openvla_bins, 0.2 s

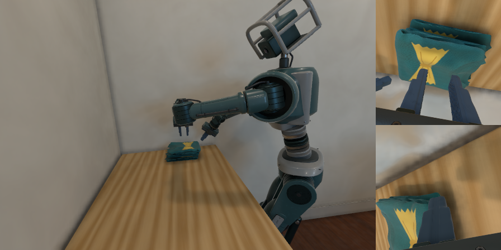R 103 97 1395, -52 71 48, 84 51 16, 0. L -23 51 1184, 5 78 62, -100 7 -1, 30. Base. Camera 510, -7 -97 -23

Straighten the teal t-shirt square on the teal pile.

132 137 131 128 123 141 0 128 128 128 128 128 128 69 128 128 128
